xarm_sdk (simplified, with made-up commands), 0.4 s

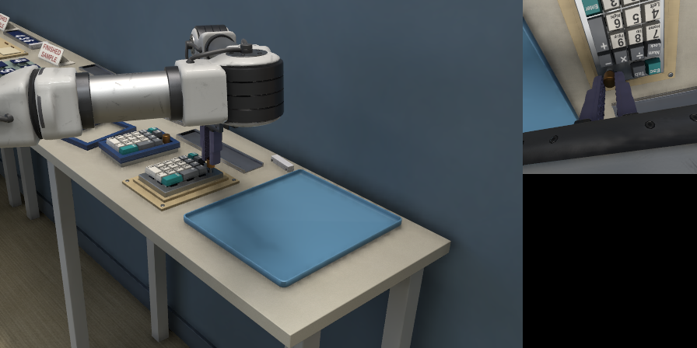R 689 243 56, 0 0 -100, -23 97 0, 15. Base. Camera 225 -798 593, 43 78 -45, 88 -47 3
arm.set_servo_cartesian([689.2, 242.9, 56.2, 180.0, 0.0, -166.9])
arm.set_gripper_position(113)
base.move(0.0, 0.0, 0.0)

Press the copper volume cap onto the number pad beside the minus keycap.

arm.set_servo_cartesian([689.0, 243.2, 44.6, 179.9, 0.1, -166.9])
arm.set_gripper_position(73)
base.move(0.1, 0.1, 0.0)
